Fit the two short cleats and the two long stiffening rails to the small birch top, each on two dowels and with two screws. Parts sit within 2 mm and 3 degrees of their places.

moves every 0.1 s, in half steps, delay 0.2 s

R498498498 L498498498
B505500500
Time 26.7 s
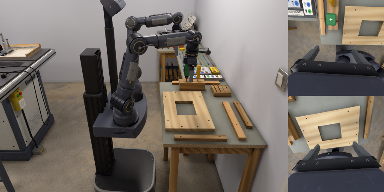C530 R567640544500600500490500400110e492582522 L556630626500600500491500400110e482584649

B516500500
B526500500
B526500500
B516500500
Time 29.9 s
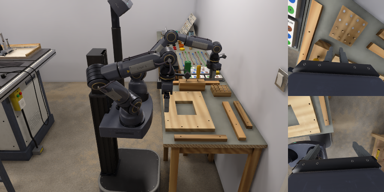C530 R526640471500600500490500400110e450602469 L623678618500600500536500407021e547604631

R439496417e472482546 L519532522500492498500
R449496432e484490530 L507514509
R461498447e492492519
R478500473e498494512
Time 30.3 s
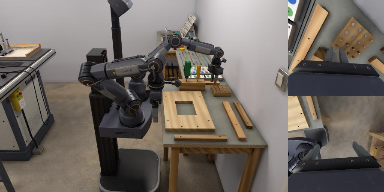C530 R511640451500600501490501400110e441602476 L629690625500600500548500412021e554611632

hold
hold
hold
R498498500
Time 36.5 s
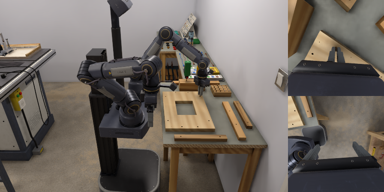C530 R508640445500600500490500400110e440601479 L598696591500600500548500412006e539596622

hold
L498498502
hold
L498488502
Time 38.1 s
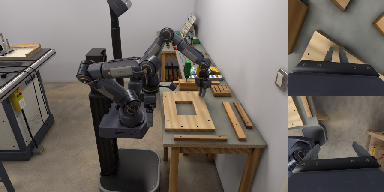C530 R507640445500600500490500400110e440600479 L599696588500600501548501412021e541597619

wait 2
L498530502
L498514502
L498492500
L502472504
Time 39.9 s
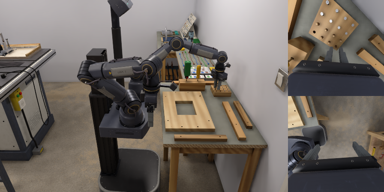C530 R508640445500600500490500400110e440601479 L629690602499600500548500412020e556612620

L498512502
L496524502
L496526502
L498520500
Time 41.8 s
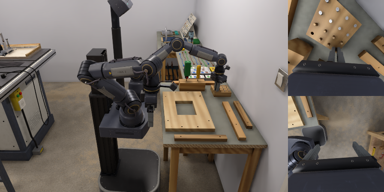C530 R508640445500600500490500400110e440601479 L629694603500600500548500412006e556613620

L473466495500494500500e479474511
L448476491500490498500
L423486482500484500500
L406494478500480500500
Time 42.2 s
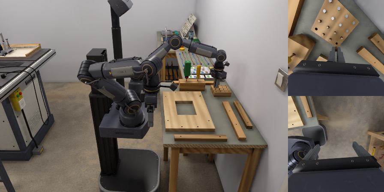C530 R508640445500600500490500400110e440601479 L626687602500600500551500414006e553610621

L399498485500478500500
L397498499498476500500
L395500516498476500500
L399500529500476502500
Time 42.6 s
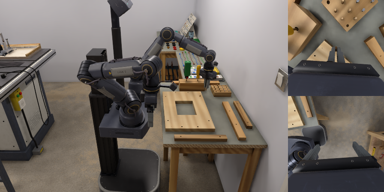C530 R508640445500600500490500400110e440601479 L606685598501600501563500422006e541597623

L408504536500478502500
L420510535500482502500
L443516526500488500500
L466518515500492500500
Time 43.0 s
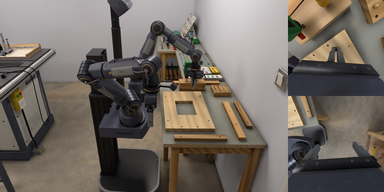C530 R508640445500600500490500400110e440600479 L585686603501600500576500435006e525588630

L485514508
hold
L498500502
hold
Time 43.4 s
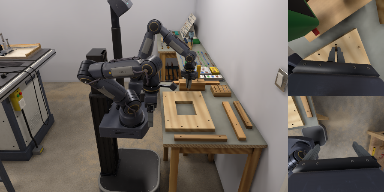C530 R508640445500600500490500400110e440600479 L579689606500600500579500438006e520586633

hold
L500508502
L501516504
L501518504
L500516502
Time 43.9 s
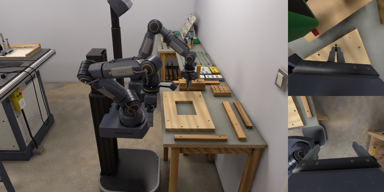C530 R508640445500600500490500400110e440600479 L579691606500600500579500438006e520586632

L498514502
L498512502
L498512502
L498514500
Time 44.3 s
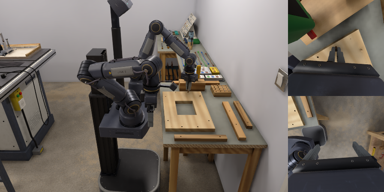C530 R508640445500600500490500400110e440600479 L579694606500600500579500438006e523587632

hold
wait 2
L498508502500500500514
hold
hold
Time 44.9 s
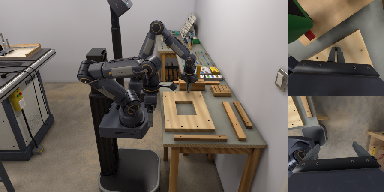C530 R508640445500600500490500400110e440600479 L579696606501600500579500438006e523588631

hold
L498498500
R498498502
L498488500
L498472502
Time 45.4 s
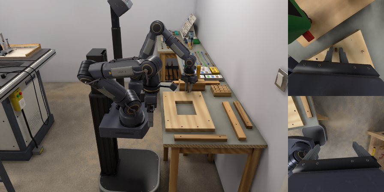C530 R508640445500600500490500400110e440601479 L579697606500600500579500438020e524588631

L506470497
L515484488
L516502486
L507520493
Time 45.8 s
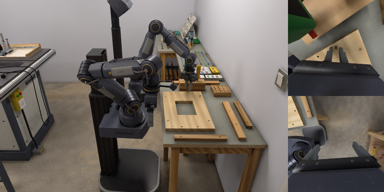C530 R508640445500600500490500400110e440600479 L579692606501600500579500438020e522587632

L502530500
L499536504
L499542504
L499544504
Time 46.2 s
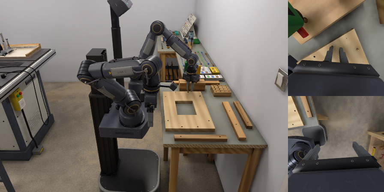C530 R508640445500600500490500400110e440600479 L582694604500600501579500438021e525588630

L499542504
hold
hold
L499526504
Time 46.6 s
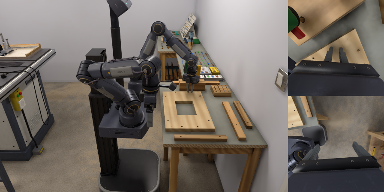C530 R507640445500600500490500400110e440600479 L582696604501600501579500438021e527589629

L499512504
L498492502
L504472503
L528464500498500498500
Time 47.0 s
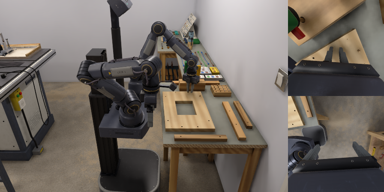C530 R508640445500600500490500400110e440601479 L582696604500600501579501438020e526589629

L556474499
L580488498
L596494498
L605498498
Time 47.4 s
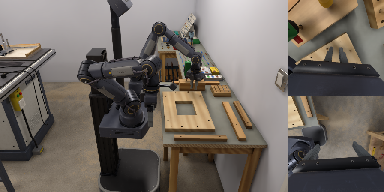C530 R508640445500600500490500400110e440601479 L588691604500600500579500438020e528589629

L600498497
L602498497
L602498497
L596496498
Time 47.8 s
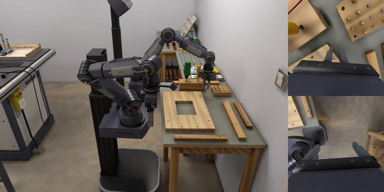C530 R508640445500600500490500400110e440600479 L610690603500600500579500438020e542598623

L587496499
L566498499
L544498500
L520496499
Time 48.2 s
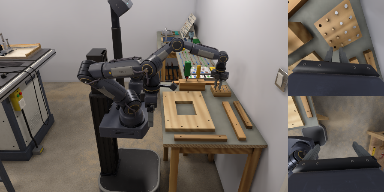C530 R508640445500600500490500400110e440601479 L632690603500600500579500438020e556613618

L506498501
hold
hold
hold
hold
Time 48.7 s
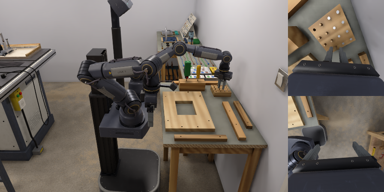C530 R508640445500600500490500400110e440601479 L637690602500600500579500438020e560619616

L498510500
L498522500
L498526502
L498520502
hold
L498502500
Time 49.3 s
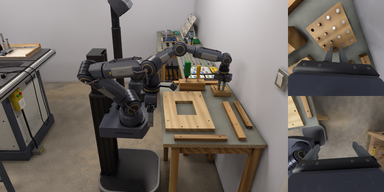C530 R508640445500600500490500400110e440601479 L637693602500600500579500438020e561620616

hold
hold
L498498502500500500480
hold
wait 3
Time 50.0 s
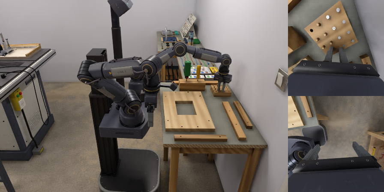C530 R508640445500600500490500400110e440601479 L637695602500600500579500438020e561620616

hold
hold
hold
L498494500
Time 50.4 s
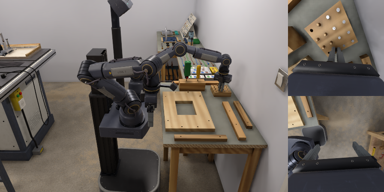C530 R508640445500600500490500400110e440601479 L637695602500600500579500438006e561620616

L498484500
L498472502
L498460502
L484462498
L455472496
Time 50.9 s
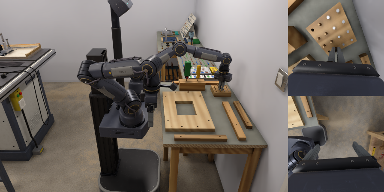C530 R508640445500600500490500400110e440601479 L637692602500600500579500438006e560619616

L426484491
L404490488
L393496486
L387498484e429436525
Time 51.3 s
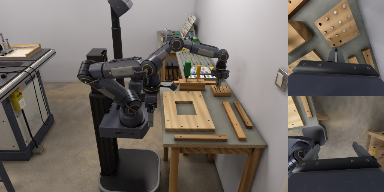C530 R508640445500600500490500400110e440601479 L628686601501600500579500438006e553609618

L386500489
L387500497
L388498506
L389498518
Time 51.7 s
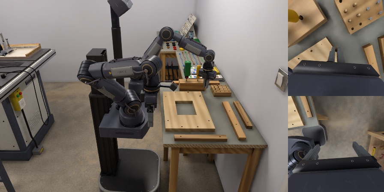C530 R508640445500600500490500400110e440600479 L608685598501600500579499438006e537595623

L388500527
L389500531
L391502532
L401506531
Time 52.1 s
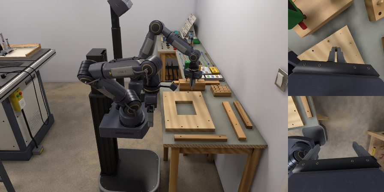C530 R508640445500600500490500400110e440600479 L581685600501600500579499438006e521586630

L419512525
L448520517
L471518508
L488508504
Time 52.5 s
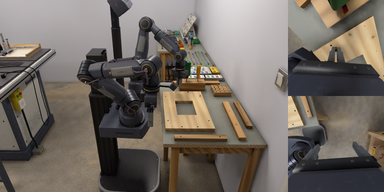C530 R508640445500600500490500400110e440600479 L560687606501600500579499438006e505583640

hold
hold
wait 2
L502500502
hold
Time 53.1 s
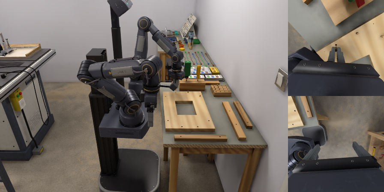C530 R508640445500600500490500400110e440600479 L556689607500600500579500438006e504583640

hold
hold
L498510502
L498520502
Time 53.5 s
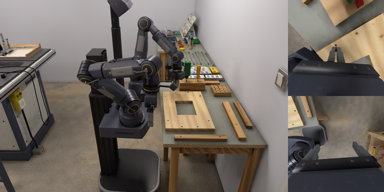C530 R508640445500600500490500400110e440600479 L557689607500600500579500438006e504583640

L498520502
L500516502
L500512502
L498512502
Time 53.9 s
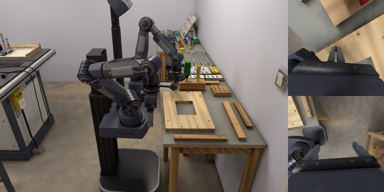C530 R508640445500600500490500400110e440600479 L557693607500600500579500438006e506583639

L498514502
L500514500
hold
hold
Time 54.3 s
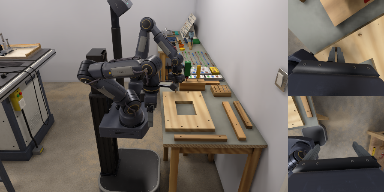C530 R508640445500600500490500400110e440600479 L557695607500600500579500438006e508584638

hold
L500506502500500500514
hold
hold
hold
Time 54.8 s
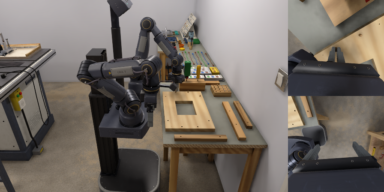C530 R508640445500600500490500400110e440600479 L557696607500600500579500438006e509584638

hold
hold
L498490500
L498474500
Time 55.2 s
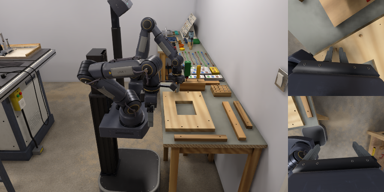C530 R508640445500600500490500400110e440600479 L557697607500600501579500438020e509584637

L505472495
L517484488
L517504488
L509520495
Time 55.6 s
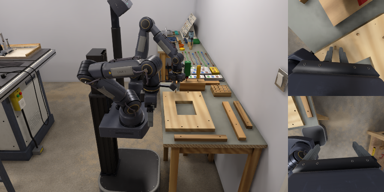C530 R508640445500600500490500400110e440600479 L558692607500600500579500438020e507583639

L502528500
L500534502
L498540502498500500500
L498540502
